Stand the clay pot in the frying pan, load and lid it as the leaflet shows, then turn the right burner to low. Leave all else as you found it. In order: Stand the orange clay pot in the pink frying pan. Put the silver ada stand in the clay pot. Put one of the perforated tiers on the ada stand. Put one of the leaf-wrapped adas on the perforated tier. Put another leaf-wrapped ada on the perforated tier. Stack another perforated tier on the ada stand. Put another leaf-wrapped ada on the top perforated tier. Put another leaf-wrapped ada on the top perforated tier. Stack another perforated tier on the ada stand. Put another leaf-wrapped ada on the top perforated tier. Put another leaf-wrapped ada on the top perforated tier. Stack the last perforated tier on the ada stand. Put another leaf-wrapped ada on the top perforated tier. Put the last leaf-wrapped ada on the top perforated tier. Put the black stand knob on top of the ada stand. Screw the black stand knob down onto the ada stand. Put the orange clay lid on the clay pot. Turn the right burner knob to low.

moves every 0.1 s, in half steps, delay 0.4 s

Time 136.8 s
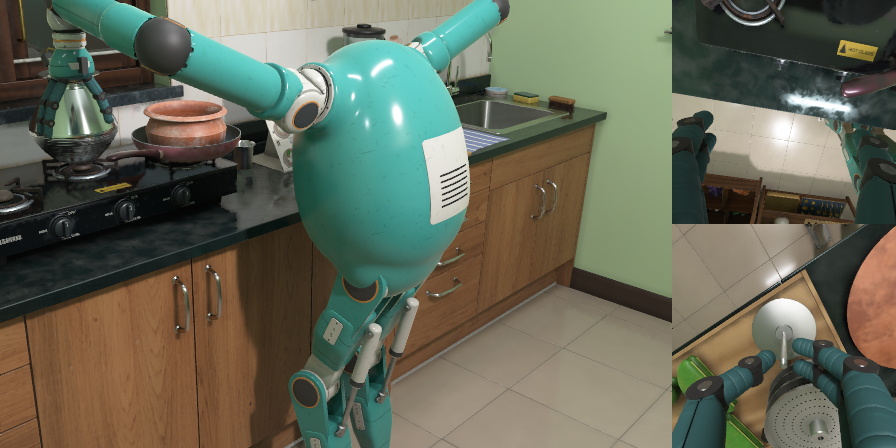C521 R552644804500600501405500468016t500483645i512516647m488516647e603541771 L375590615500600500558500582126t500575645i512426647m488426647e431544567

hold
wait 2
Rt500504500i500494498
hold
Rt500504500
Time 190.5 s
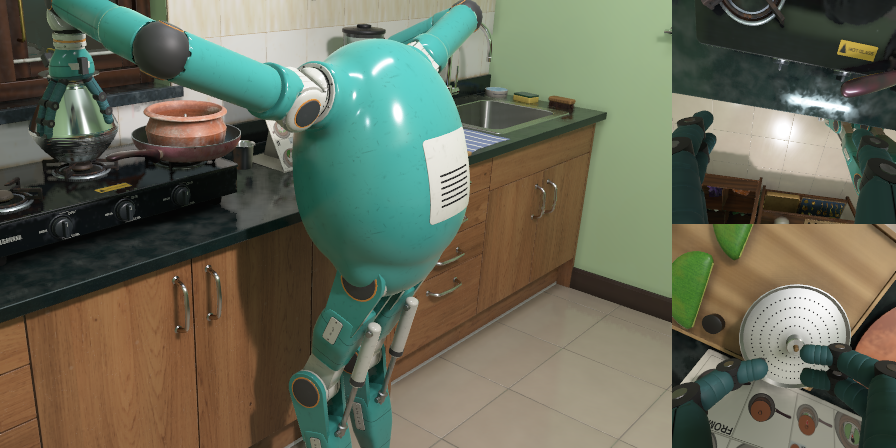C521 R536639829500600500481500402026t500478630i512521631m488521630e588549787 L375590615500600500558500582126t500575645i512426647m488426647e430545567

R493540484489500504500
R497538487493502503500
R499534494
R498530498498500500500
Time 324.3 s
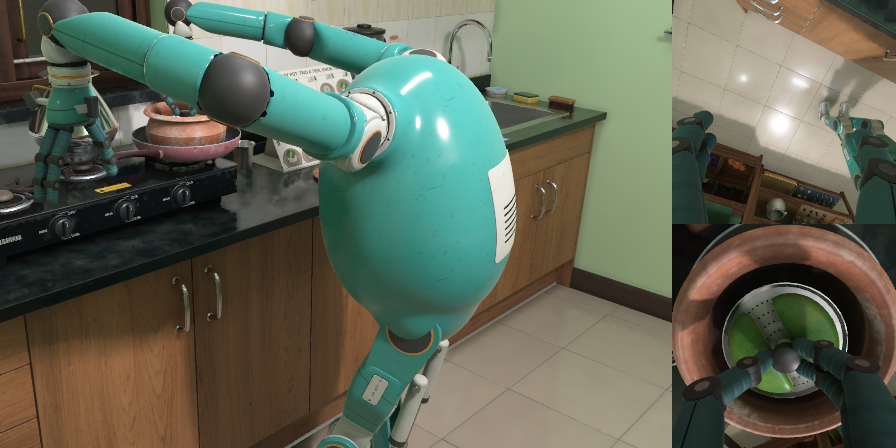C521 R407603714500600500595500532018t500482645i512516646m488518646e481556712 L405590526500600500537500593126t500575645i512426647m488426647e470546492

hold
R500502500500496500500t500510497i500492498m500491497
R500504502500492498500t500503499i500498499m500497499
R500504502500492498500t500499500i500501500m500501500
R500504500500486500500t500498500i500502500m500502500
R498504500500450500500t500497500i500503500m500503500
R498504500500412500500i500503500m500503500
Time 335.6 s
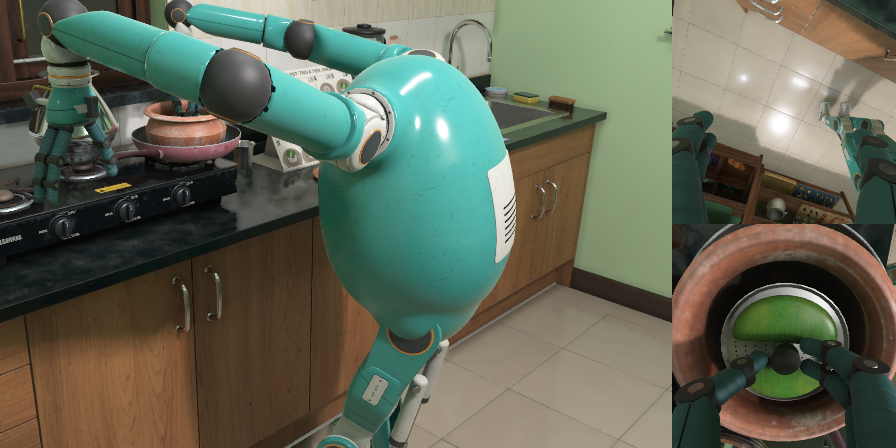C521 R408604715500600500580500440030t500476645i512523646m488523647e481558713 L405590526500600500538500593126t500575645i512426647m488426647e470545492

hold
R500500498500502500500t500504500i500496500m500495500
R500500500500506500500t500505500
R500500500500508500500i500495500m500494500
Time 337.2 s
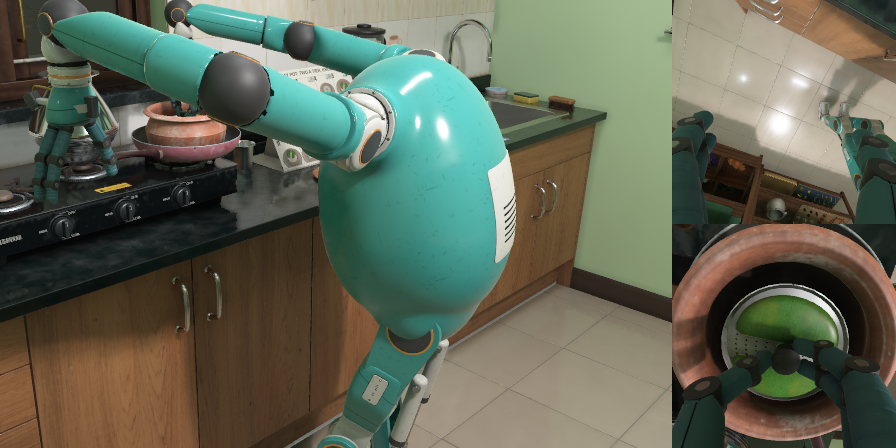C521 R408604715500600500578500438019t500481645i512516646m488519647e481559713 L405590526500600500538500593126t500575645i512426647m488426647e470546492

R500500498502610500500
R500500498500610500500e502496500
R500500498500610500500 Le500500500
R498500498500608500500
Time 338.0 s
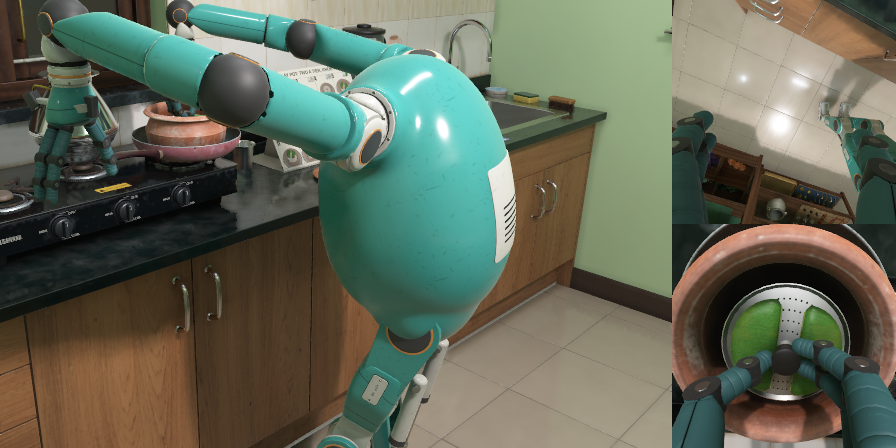C521 R408604714500600500433500426018t500482645i512515646m488518646e482558714 L405590526500600500537500593126t500575645i512426647m488426647e470546492

R498500500500610498500
R498500500500608498500
R498500500502608500500
R498500502502610500500e500494500
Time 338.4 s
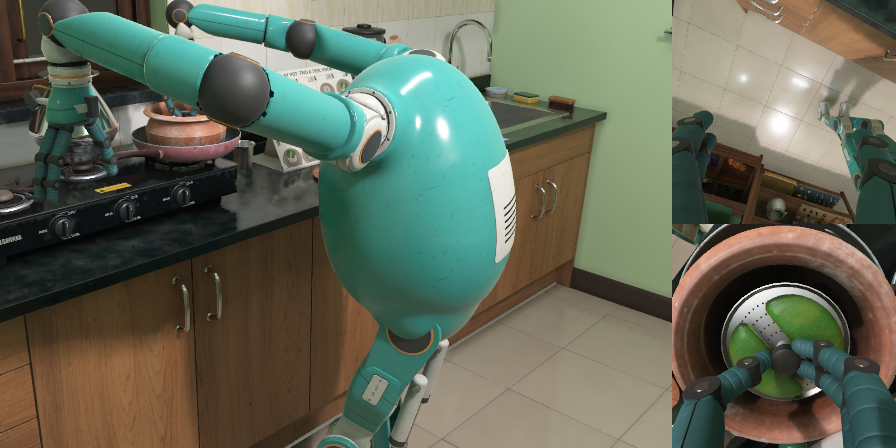C521 R408604714500600500400500497018t500481645i512515646m488518646e482558714 L405590526500600500538500593126t500575645i512426647m488426647e470546492

R498500502500610500500 Le502494500
R500498502500610500500
R500500502500610500500
R500500502500608500500
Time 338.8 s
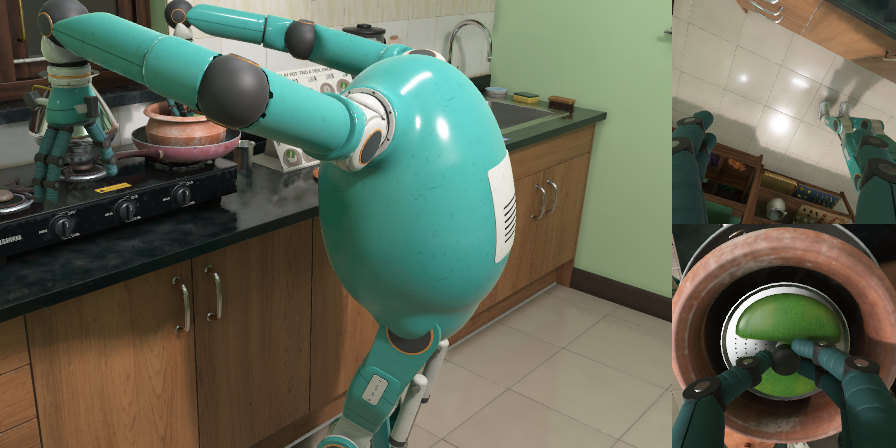C521 R407604714500600500429500571018t500482645i512515646m488518646e481558713 L405590526500600500538500593126t500575645i512426647m488426647e470547492

R500500502500608500500
R500500502500610500500
R500500502500610500500e500494498
R502500502500610500500
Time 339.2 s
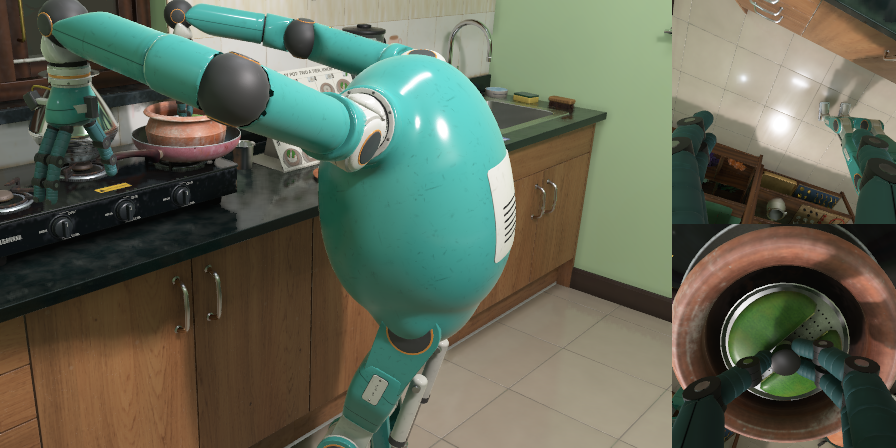C521 R407604714500600500504500600018t500482645i512515646m488518646e481557713 L405590526500600500537500593126t500575645i512426647m488426647e470546492

R502500502500602500500
R502500500500564498500
hold
R500500500500504500500
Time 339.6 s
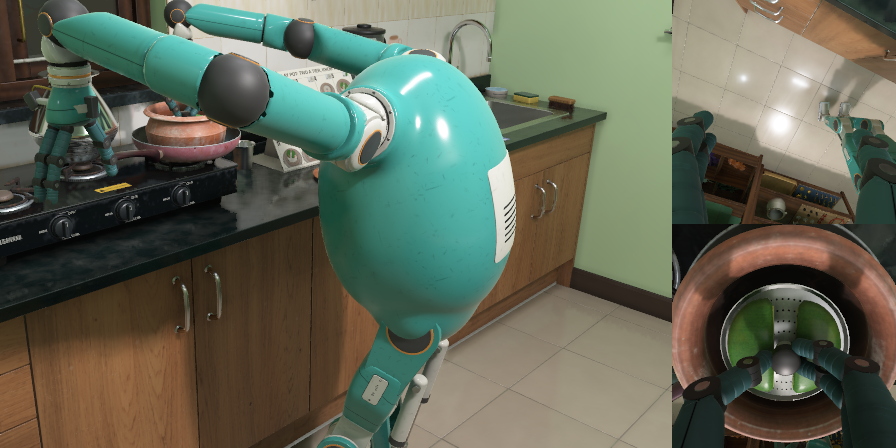C521 R407604715500600500575500566018t500482645i512515646m488518646e481557712 L405590526500600500538500593126t500575645i512426647m488426647e470546492

hold
hold
R500500500500496500500t500512495i500492497m500490497
R500498500500494500500t500504499i500497499m500497499
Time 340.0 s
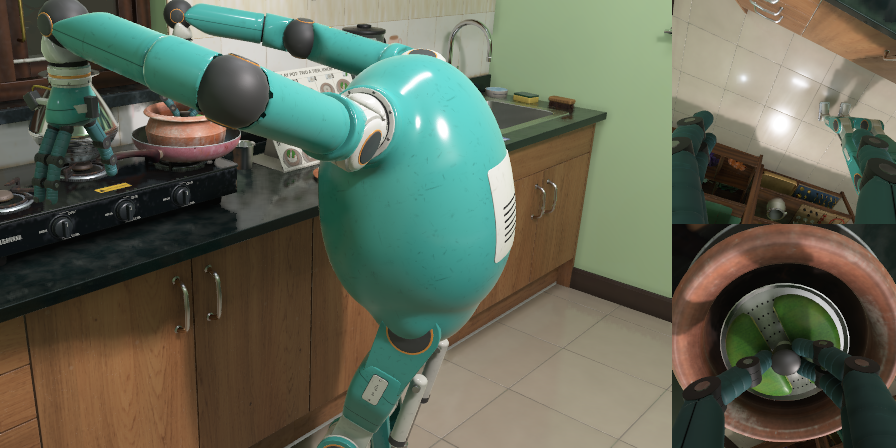C521 R407604715501600500595499533018t500482645i512515646m488518646e481557712 L405590526500600500537500593126t500575645i512426647m488426647e470547492

R500498500500492500500t500499500i500501500m500501500
R500500498500486500500t500498500i500502500m500502500
R500500498500450500500t500497500i500503500m500503500
R500500498500412500500i500503500m500503500
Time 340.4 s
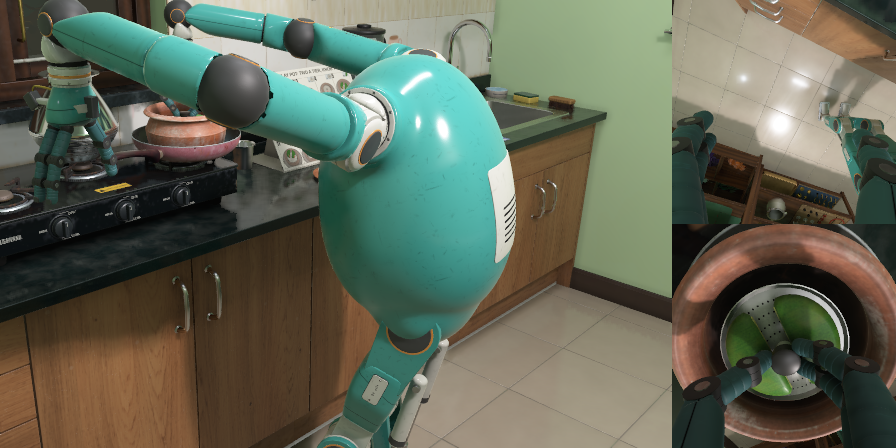C521 R407604715500600500594500534018t500481645i512515646m488518646e481557712 L405590526500600500537500593126t500575645i512426647m488426647e470547492

R498500498500396500500t500498500e500496500
R498500498500392500500i500503500
R500498500500390500500
R502498498498390500500
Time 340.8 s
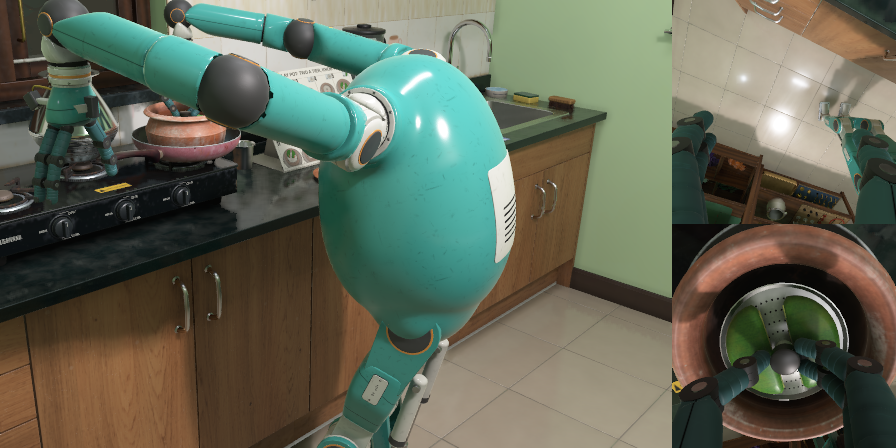C521 R407604715500600500582500558024t500478645i512518646m488521647e481557712 L405590526500600500537500593126t500575645i512426647m488426647e470547492

R500500498498392500500i500501500
R500500498500392500500i500501500
R502500498500390500500t500499500e503496503
R502500500498390500500i500501500
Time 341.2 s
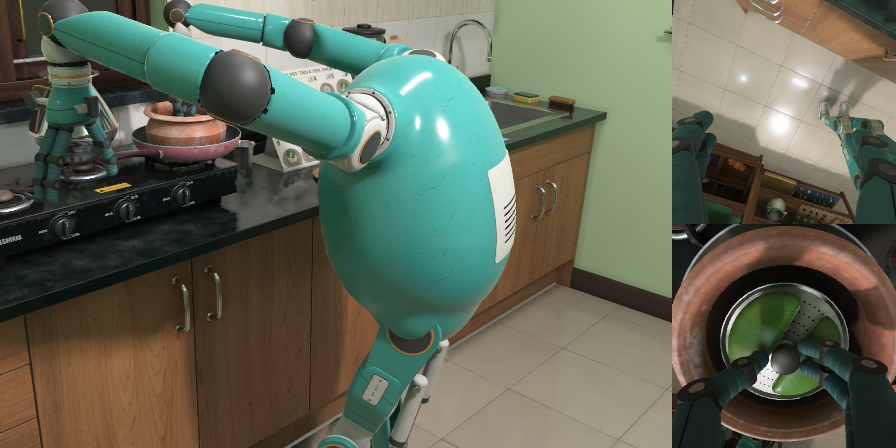C521 R407604714500600501515499599028t500477645i512521646m488523647e481557712 L405590526500600500537500593126t500575645i512426647m488426647e470545492

R502498500498392500500
R502502500500392500500
R502500500500390502500
R502498500498390500500e503496503
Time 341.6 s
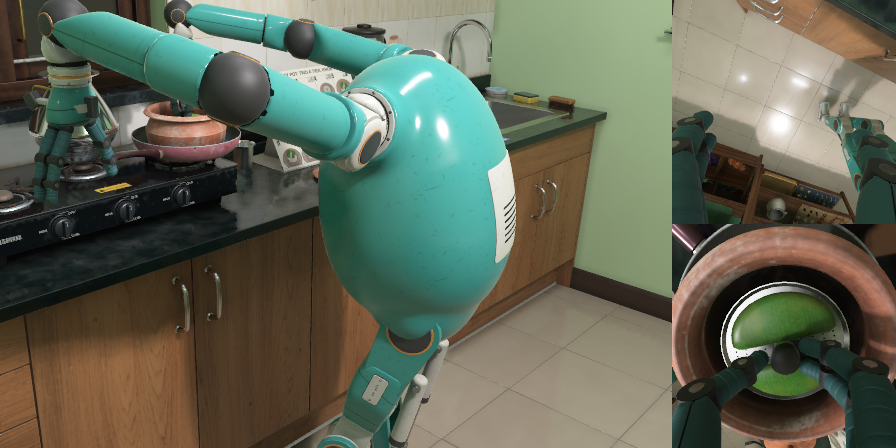C521 R408604714500600500438500578029t500476645i512522646m488523647e481558713 L405590526500600500538500593126t500575645i512426647m488426647e470546492

R502498502500392500500
R500498502500392500500
R502500502500390500500
R500500500498390500500
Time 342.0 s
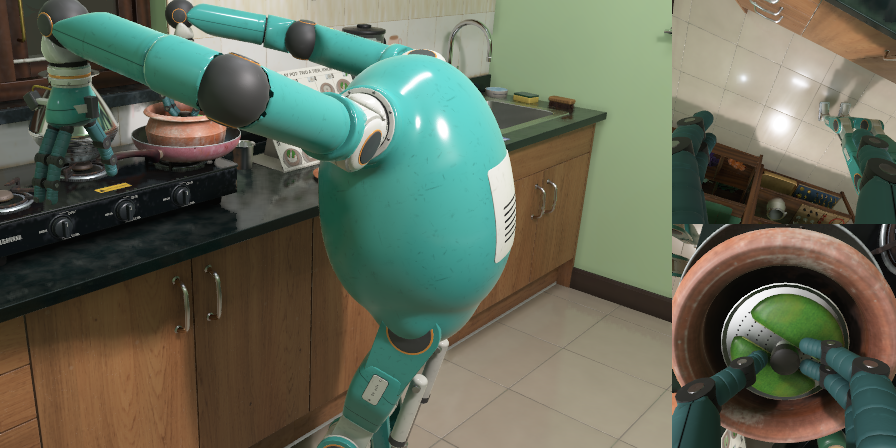C521 R408604714500600500400500509030t500476645i512523646m488523647e481558714 L405590526500600500538500593126t500575645i512426647m488426647e470546492

R502500502500392500500e500496498
R500500502500390500500 Le498506498
R500498502500390500500
R500502500500398500500
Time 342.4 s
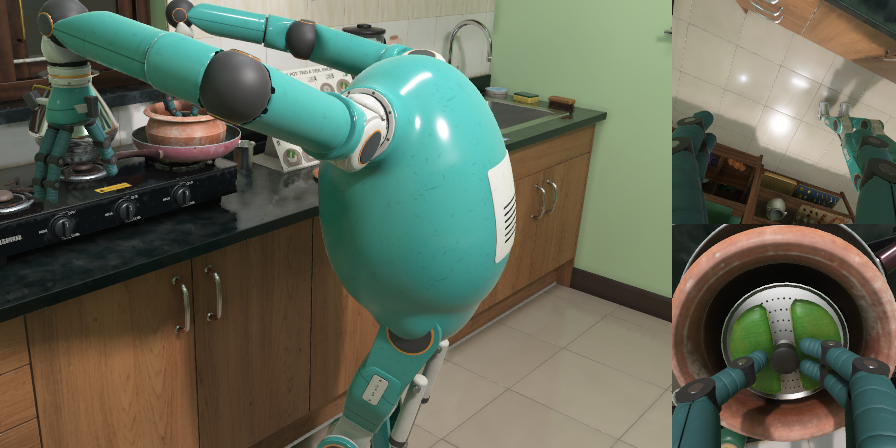C521 R408604714500600500425500434030t500476645i512523646m488523647e482558714 L405590526500600500537500593126t500575645i512426647m488426647e470545492

R500498502500436500500
hold
R500500500500496500500
hold
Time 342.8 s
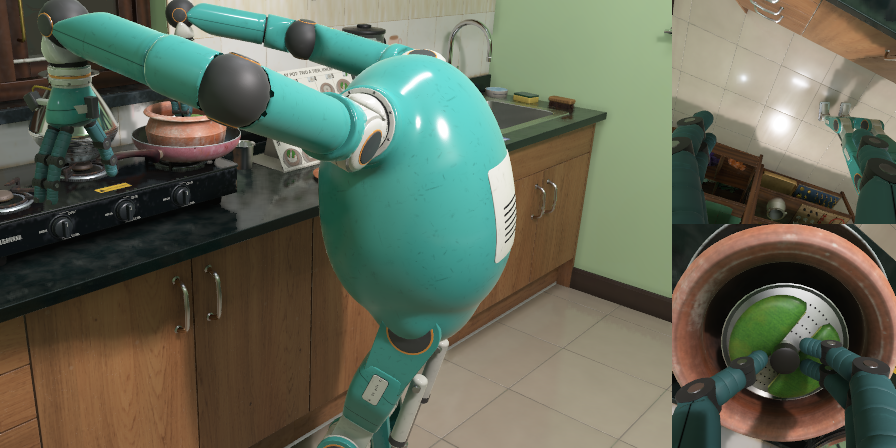C521 R408604714500600500496500400030t500476645i512523646m488523647e481558714 L405590526500600500537500593126t500575645i512426647m488426647e470546492

hold
R500500500500502500500t500504500i500497500m500496500
R500500500500504500500t500505500i500496500m500495500
R500500498500506500500t500505500m500495500
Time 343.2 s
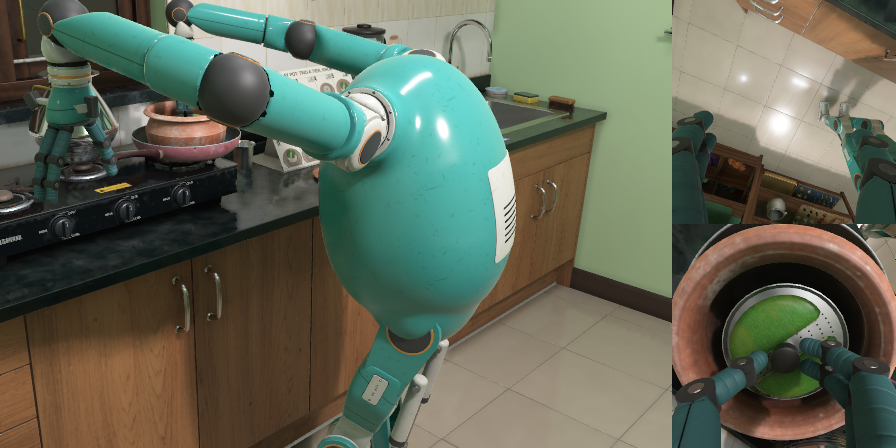C521 R408603715500600500516500401030t500476645i512523646m488523647e481558714 L405590526500600500537500593126t500575645i512426647m488426647e470546492

R500500500500506500500t500505500i500496500m500499500
R500504500500508500500t500500499i500496501
R500508500500508500500
R500514500500506500500t500506498i500498499m500495498
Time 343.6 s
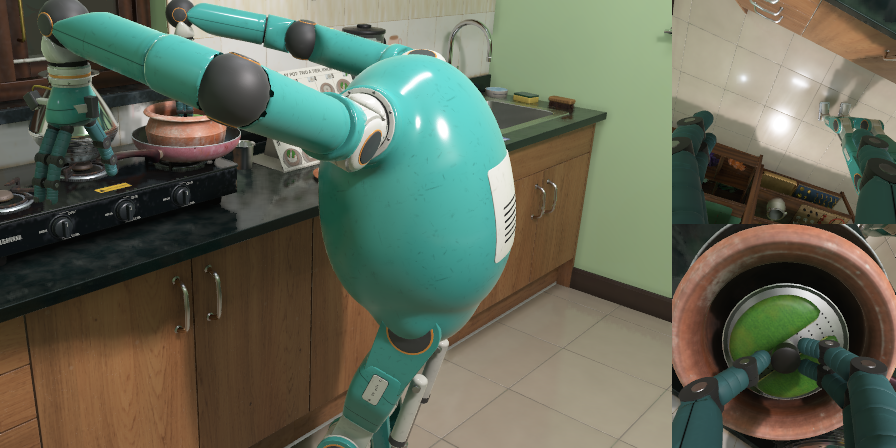C521 R408603715500600500514500401024t500479645i512520646m488520647e481558714 L405590526500600500537500593126t500575645i512426647m488426647e470546492

R500514500500506500500t500518494i500491496m500487496
R500516500500512498500t500527488i500483492m500480493
R500518500498542498500t500529486i500481491m500478491
R500518498498572498500m500478492
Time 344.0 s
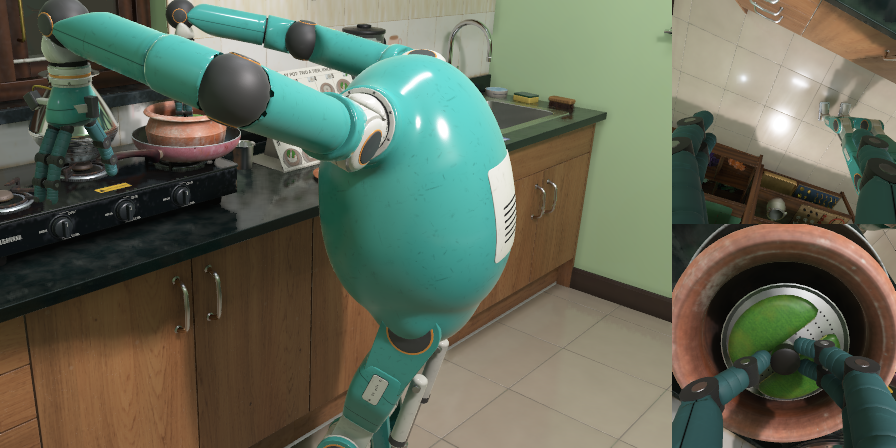C521 R408604715500600500509500400023t500479645i512517647m488520647e482559714 L405590526500600500537500593126t500575645i512426647m488426647e470546492

R498520498500588498500t500527487i500482492
R498520498500592498500
R498520498500592498500
R498520498500590498500
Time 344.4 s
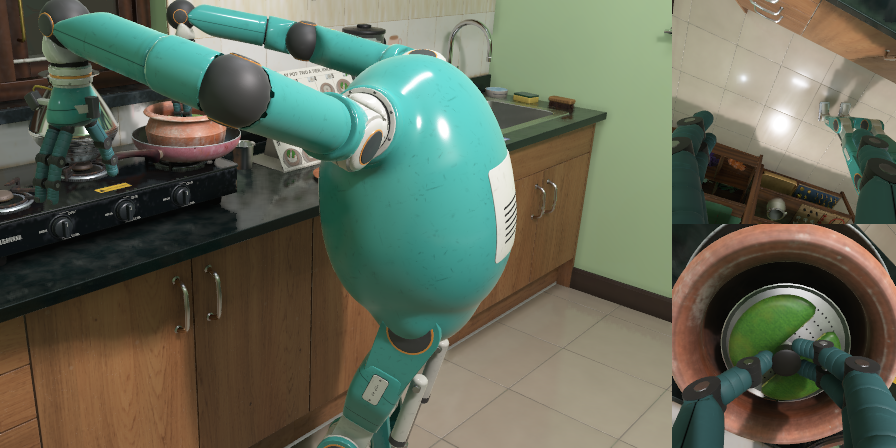C521 R408604715499600500487499401017t500483644i512515645m488518646e482559714 L406590526500600500538500593126t500575645i512426647m488426647e470546492

R498518498498590498500
R498518500498592498500
R498518500500592498500
R498518500500592498500
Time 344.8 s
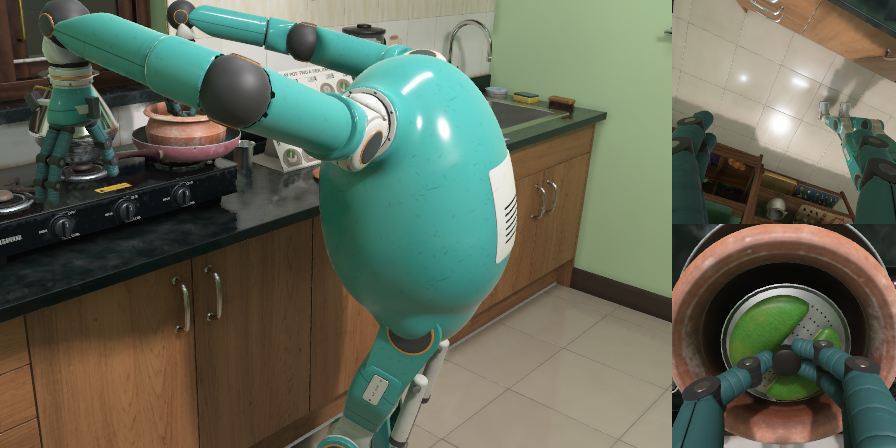C521 R408604714499600500428500430017t500483644i512515645m488518645e482560714 L406590526500600500538500593126t500575645i512426647m488426647e470547492

R498518502498592500500
R498518502498592500500
R498520502500592498500
R498520502500592498500
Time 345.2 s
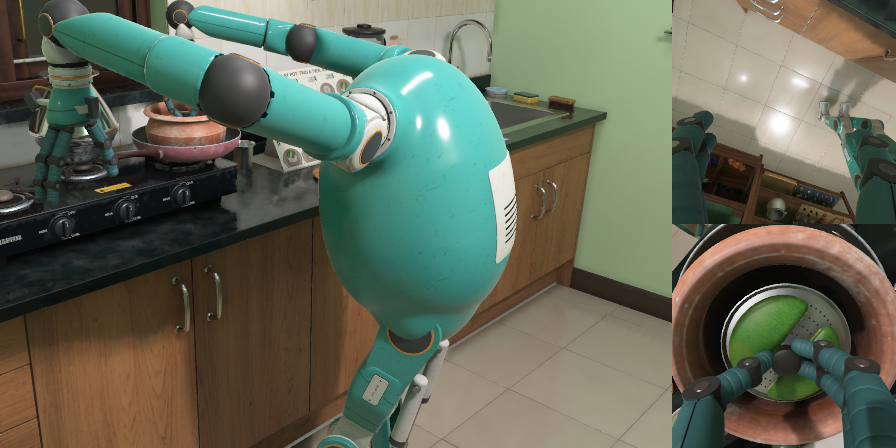C521 R408604714499600501401499490017t500483644i512515645m488518646e481560714 L406590526500600500537500593126t500575645i512426647m488426647e470546492

R497520503498592498500
R497522503498592498500
R497520503500592498500
R499520504500592500500
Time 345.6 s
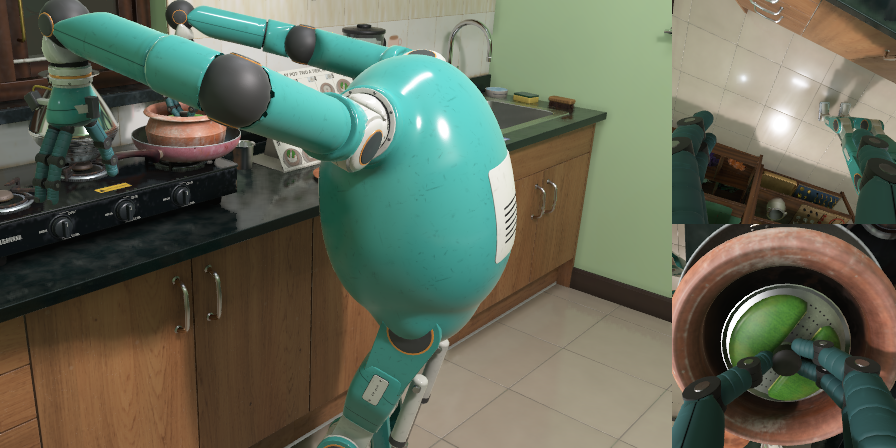C521 R408604713499600501416499554017t500483644i512515645m488518646e481561714 L406590526500600500537500593126t500575645i512426647m488426647e470546492

R499522504500592500500
R499522504500592500500
R499520504500592498500
R501520506500592498500
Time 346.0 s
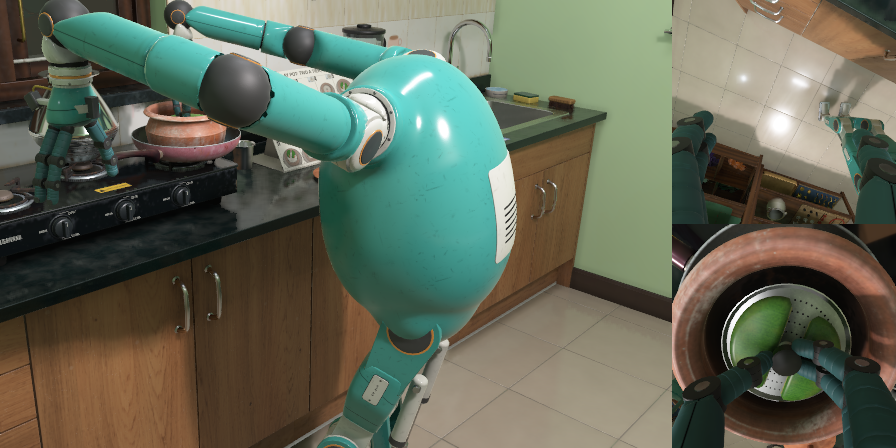C521 R407604714500600501467499595017t500483644i512515645m488518646e480562712 L406590526500600500537500593126t500575645i512426647m488426647e470546492

R501520506500592498500
R501520504500592498500
R501522504500594498500
R501522504500592498500
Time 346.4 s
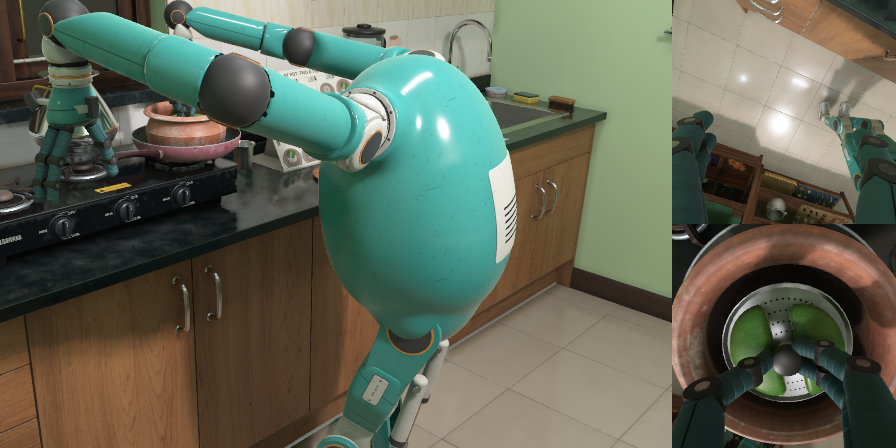C521 R407605714500600500533500594017t500484644i512516645m488519646e480563712 L406590526500600500537500593126t500575645i512426647m488426647e470546492

R501522504502570498500
R499522504503534497500
R499522504501512496500
hold
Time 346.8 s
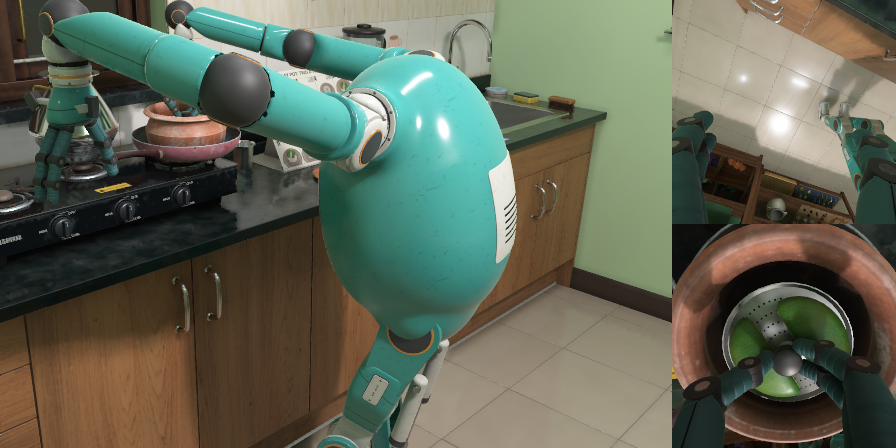C521 R407605714499600499584501554017t500484644i512516645m488519646e480564712 L406590526500600500537500593126t500575645i512426647m488426647e470546492

hold
R499520504500502498500t500524489i500482493m500478492
R499514504500500498500t500512496i500491497m500489497
R499506504500498498500t500499500i500500501m500500501
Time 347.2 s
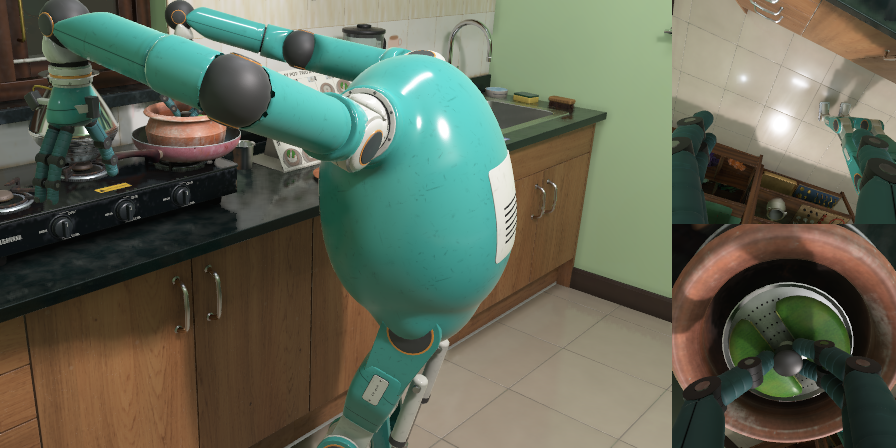C521 R407605714499600500594501534017t500484644i512516645m488519646e480564712 L406590526500600500537500593126t500575645i512426647m488426647e470546492

R499504504500496498500t500499500i500502500m500502500
R499500504500496498500t500498500i500503500m500503500
R500474502502502498500t500497500i500504500m500503500
R505448505502506500500t500490500i500511500m500508499
R534446522500492500500t500487501i500512501m500509500
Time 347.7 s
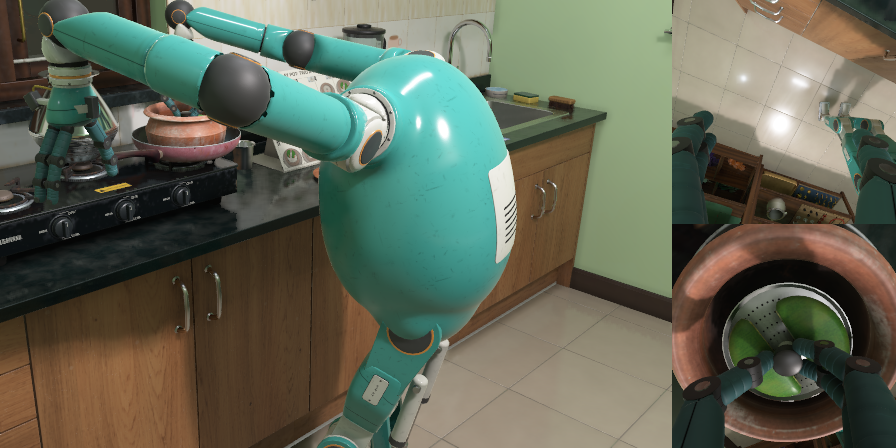C521 R407604714500600500594501535018t500483644i512516646m488520647e480564713 L406590526500600500537500593126t500575645i512426647m488426647e470546492

R566466543500470500500t500490501m500507500e555492576
R589486561500454500500e586488601 Le500500500
R604498568498446498500m500501500e605476601
R612514570499444496500e613482590
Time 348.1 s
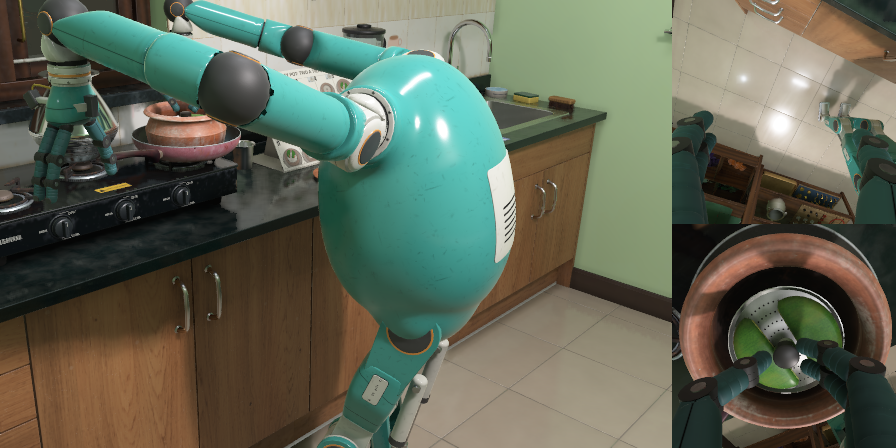C521 R408598715500600500594500535027t500478644i512521646m488524647e479560711 L405589526500600500537500593126t500575645i512426647m488426647e470546492

R610522567498444498500e612498576
R606536566498446498500e611512563 Le498504500
R602546566498448498500
R602552566498450498500
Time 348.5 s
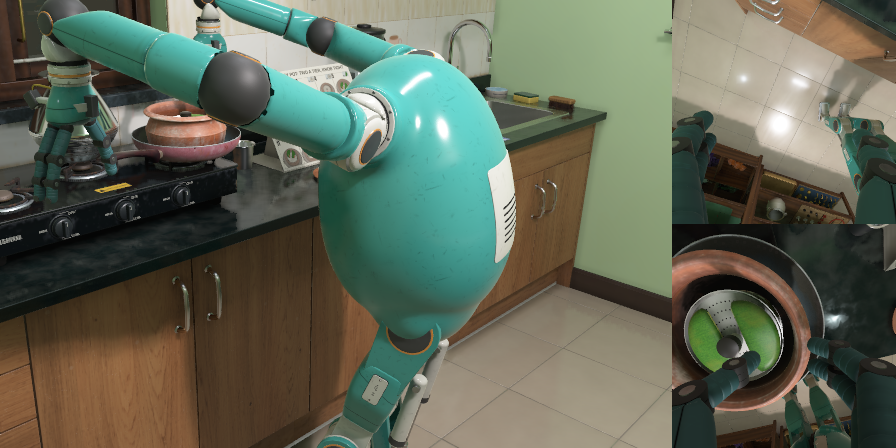C521 R425593726500600501579500561045t500469645i512530647m488531647e496557730 L405590526500600500537500593126t500575645i512426647m488426647e470546492

R600552565498450500500
R599554563498448500500
R599556563498448500500
R601556563498450500500
